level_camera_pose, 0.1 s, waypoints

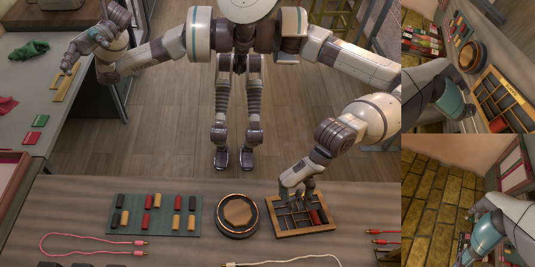R -369 526 724, 28 -15 -95, -89 32 -32, 119, tips 21 -14 152, 30 130 154, 6 130 155. L 270 869 393, 20 87 -45, 98 -16 13, 13, tips 22 -35 153, 23 -82 155, 8 -54 92. Base. Camera 981, -3 78 62, 100 4 0
R408631431528485405411532468119t500500500i500500500m500500500 L568717348520587455598484513013t500500500i500500500m500500500 B500500500

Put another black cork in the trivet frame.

R408632431 L553715351521587455598483513012i499501500
